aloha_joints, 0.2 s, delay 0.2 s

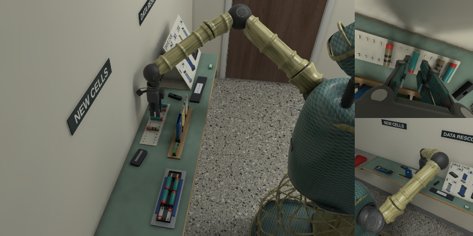R joints 126 26 41 87 -52 -66 40, 841 -173 914, 0 0 -100, -3 -100 0, 26. Torso joints 512. Base. Camera 512 1038 1981, 13 -73 -67, -99 -16 -2
[2.202, 0.454, 0.721, 1.514, -0.916, -1.156, 0.701, 0.23, 0.512, 0.000, 0.000, 0.000]

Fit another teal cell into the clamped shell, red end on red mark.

[2.197, 0.450, 0.715, 1.514, -0.917, -1.148, 0.704, 0.23, 0.512, 0.000, 0.000, 0.000]
